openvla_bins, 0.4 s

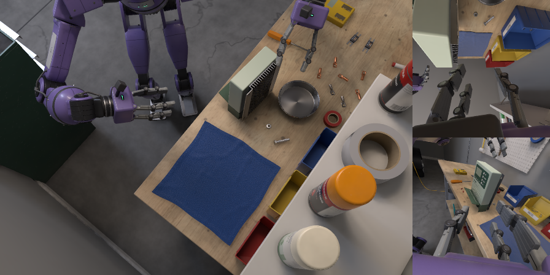R -135 -120 1143, 91 -15 38, 30 88 -38, 57. L 253 -224 1052, -25 89 39, 95 30 -6, 62. Camera 2139, -3 -32 -95

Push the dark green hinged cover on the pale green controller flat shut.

167 110 147 91 119 127 52 134 173 122 94 146 166 74
